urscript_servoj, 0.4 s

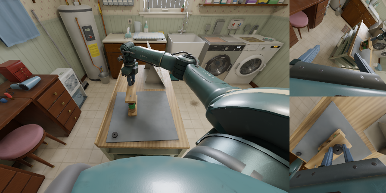R joints 80 31 -77 57 -102 92 -5, 604 -264 171, 1 0 -100, 50 -87 1, 30. L joints -15 55 58 123 -83 93 9, 355 413 347, 65 -41 -64, -23 -91 35, 110. Torso joints 481. Base. Head -32 44. Camera 98 -44 573, 61 -38 -70, -54 -84 0
servoj([1.3965, 0.5396, -1.3402, 0.9924, -1.7775, 1.6007, -0.0931]) # right
rq_move(184) # right
servoj([-0.2535, 0.9636, 1.0164, 2.1527, -1.4514, 1.6158, 0.1587]) # left
rq_move(0) # left
set_torso([0.481])
set_base([0.000, 0.000, 0.0000])
set_head([-0.5662, 0.7712])

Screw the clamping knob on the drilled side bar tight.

servoj([1.3565, 0.5294, -1.2534, 0.9877, -1.8435, 1.6311, 0.7929]) # right
rq_move(196) # right
servoj([-0.2538, 0.9634, 1.0150, 2.1522, -1.4523, 1.6148, 0.1579]) # left
set_base([0.000, 0.000, 0.0001])
set_head([-0.5647, 0.7710])
